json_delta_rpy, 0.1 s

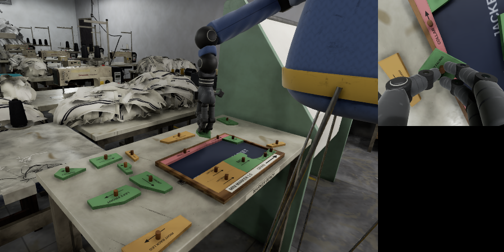R 596 -265 93, 0 0 -100, -86 51 0, 1, tips 0 -12 177, 15 14 179, -15 8 177. Base. Camera 47 505 427, 59 -73 -33, -76 -64 5

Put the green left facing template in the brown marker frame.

{"arm": {"position": {"x": -4.9, "y": -5.5, "z": -0.2}, "rotation": {"roll": -0.1, "pitch": 0.2, "yaw": 4.2}}}
